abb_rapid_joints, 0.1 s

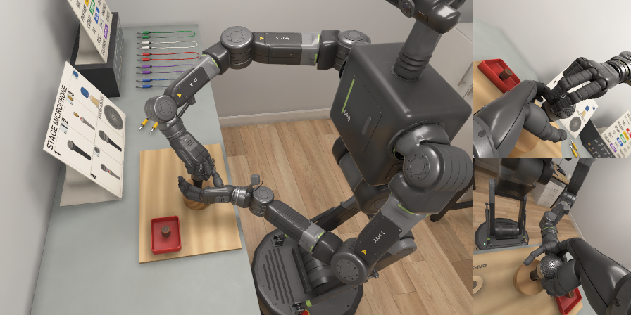R joints 87 20 -101 60 -50 83 79, 480 -76 154, 0 0 -100, -71 71 0, 43, tips 16 18 124, 24 76 125, 5 75 125, -10 43 56, -22 42 51. L joints 16 10 -54 88 100 29 10, 489 -86 128, 50 -86 7, -87 -50 0, 80, tips 15 1 124, 21 -94 125, 4 -94 126, -12 -95 122, -27 -96 107. Torso joints 372. Base. Camera 525 587 951, -16 -65 -74, -98 18 5
T_ROB_R: MoveAbsJ [86.7,19.8,-100.6,60.4,-49.9,83.3,79.4], vmax, fine, tool0;
T_ROB_R: g_MoveTo 42.9;
T_ROB_R: Set_thumb [16.3,17.6,124.1];
T_ROB_R: Set_index [23.7,76.1,125.2];
T_ROB_R: Set_middle [5.2,74.9,124.9];
T_ROB_R: Set_ring [-9.9,43.4,55.7];
T_ROB_R: Set_little [-21.9,42.0,50.9];
T_ROB_L: MoveAbsJ [15.7,9.9,-53.9,87.7,100.4,29.5,10.0], vmax, fine, tool0;
T_ROB_L: g_MoveTo 79.9;
T_ROB_L: Set_thumb [15.3,0.8,124.5];
T_ROB_L: Set_index [21.1,-94.4,125.5];
T_ROB_L: Set_middle [4.2,-94.0,125.7];
T_ROB_L: Set_ring [-12.4,-94.5,121.6];
T_ROB_L: Set_little [-27.5,-95.9,106.6];
Set_torso [372.4];
Set_base [0.0,0.0,0.0];

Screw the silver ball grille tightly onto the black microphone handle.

T_ROB_R: MoveAbsJ [86.5,19.7,-100.7,60.1,-50.0,83.2,79.2], vmax, fine, tool0;
T_ROB_R: g_MoveTo 28.0;
T_ROB_R: Set_thumb [17.8,52.3,113.3];
T_ROB_R: Set_index [21.8,57.7,121.2];
T_ROB_R: Set_middle [6.1,58.9,119.8];
T_ROB_R: Set_ring [-10.0,42.8,55.9];
T_ROB_R: Set_little [-21.5,42.0,50.9];
T_ROB_L: MoveAbsJ [15.8,9.8,-53.9,87.6,100.3,29.5,10.1], vmax, fine, tool0;
T_ROB_L: g_MoveTo 80.0;
T_ROB_L: Set_thumb [15.0,1.3,124.7];
T_ROB_L: Set_index [21.0,-94.3,125.5];
T_ROB_L: Set_middle [4.2,-93.9,125.7];
T_ROB_L: Set_ring [-12.4,-94.7,121.6];
T_ROB_L: Set_little [-27.2,-95.3,106.9];
Set_base [0.0,-0.1,0.0];
